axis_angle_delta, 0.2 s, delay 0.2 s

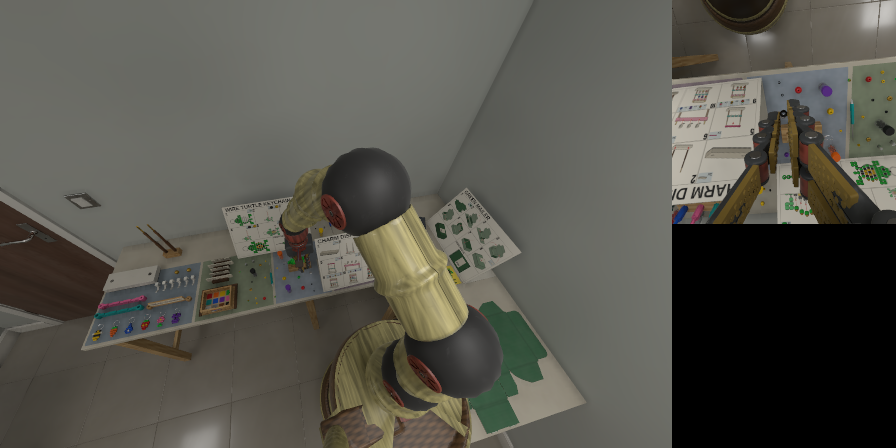R 476 148 313, 0 -1 -100, 17 99 -1, 7. Base. Camera 47 170 1110, 58 -21 -79, -33 -94 0

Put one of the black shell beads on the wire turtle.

position: -0.3 0.6 0.0; rotation: 0.35 0.20 0.91 1.4; gripper: 0.6
base: 0.0 0.0 0.0
